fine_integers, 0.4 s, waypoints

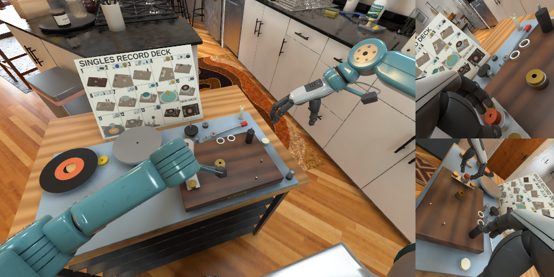R 461 -404 171, 0 0 -100, 43 90 0, 96, tips 15 -10 124, 24 103 125, 6 105 125. L 439 -59 104, 4 0 -100, -98 18 -4, 29, tips 15 -25 124, 24 -69 125, 6 -69 125. Base. Head -18 49. Camera 142 -24 560, 63 -20 -75, -30 -95 0
46067,-40423,17071,-6981,-30620,-39,9600,1533,-974,12354,2367,10264,12473,610,10506,12542,43860,-5885,10359,-19851,23921,-342,2928,1532,-2480,12388,2429,-6918,12512,623,-6898,12512,0,0,0,-3098,8478

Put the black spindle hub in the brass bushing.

50302,-33600,15974,-7830,-30379,-42,7054,1547,649,12427,2364,8845,12535,607,9430,12541,42733,-1361,13316,-17389,25842,-300,3403,1536,-2229,12388,2429,-7155,12510,622,-7132,12510,1,5,0,-3093,8477
